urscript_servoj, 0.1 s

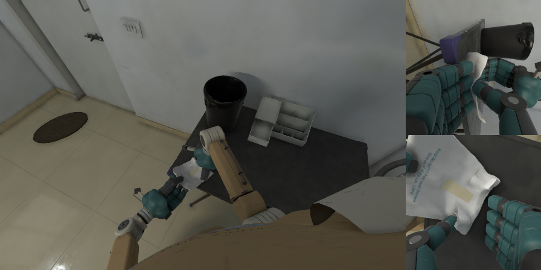R joints 5 -7 87 -6 -87 35, 432 -177 773, 8 2 -100, 84 -55 5, 53, tips 0 -42 180, 43 37 183, 14 37 183, -14 37 183, -43 37 183. L joints -5 -6 57 95 -55 52, 404 -29 775, 53 -82 -21, 11 -18 98, 0, tips 0 11 180, 43 -10 184, 14 -10 184, -14 -10 184, -43 -10 184. Torso joints 663. Camera 85 -26 1552, 55 -20 -81, -35 -94 0
servoj([0.0872, -0.1257, 1.5224, -0.1064, -1.5230, 0.6084]) # right
rq_move(169) # right
set_thumb([0.000, -0.042, 0.180]) # right
set_index([0.043, 0.037, 0.183]) # right
set_middle([0.014, 0.037, 0.183]) # right
set_ring([-0.014, 0.037, 0.183]) # right
set_little([-0.043, 0.037, 0.183]) # right
servoj([-0.0869, -0.1070, 0.9996, 1.6603, -0.9608, 0.9049]) # left
rq_move(255) # left
set_thumb([0.000, 0.011, 0.180]) # left
set_index([0.043, -0.010, 0.184]) # left
set_middle([0.014, -0.010, 0.184]) # left
set_ring([-0.014, -0.010, 0.184]) # left
set_little([-0.043, -0.010, 0.184]) # left
set_torso([0.663])

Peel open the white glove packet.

servoj([0.0921, -0.1282, 1.5181, -0.1081, -1.5248, 0.5926]) # right
rq_move(183) # right
set_thumb([0.000, -0.038, 0.180]) # right
set_index([0.043, 0.032, 0.183]) # right
set_middle([0.014, 0.032, 0.183]) # right
set_ring([-0.014, 0.032, 0.183]) # right
set_little([-0.043, 0.032, 0.183]) # right
servoj([-0.0873, -0.1065, 1.0004, 1.6602, -0.9618, 0.9057]) # left
set_thumb([0.000, -0.015, 0.165]) # left
set_index([0.043, 0.002, 0.178]) # left
set_middle([0.014, 0.002, 0.178]) # left
set_ring([-0.014, 0.002, 0.178]) # left
set_little([-0.043, 0.002, 0.178]) # left
